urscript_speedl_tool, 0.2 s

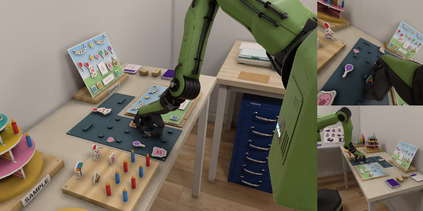R -38 524 703, -7 100 -6, -84 -3 55, 13, tips 17 27 107, 18 66 108, 6 44 68, -10 40 60. Base. Camera 522, 0 51 86, 100 1 0

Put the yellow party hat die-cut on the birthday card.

speedl(in_tool([0.000, 0.000, -0.007, 0.00, 0.00, 0.00]), a=5)
rq_move(255)
set_thumb([0.000, 0.000, 0.000])
set_index([-0.003, -0.005, -0.003])
set_middle([0.000, 0.000, -0.012])
set_ring([0.000, 0.003, -0.006])
set_base([0.000, 0.000, 0.00])
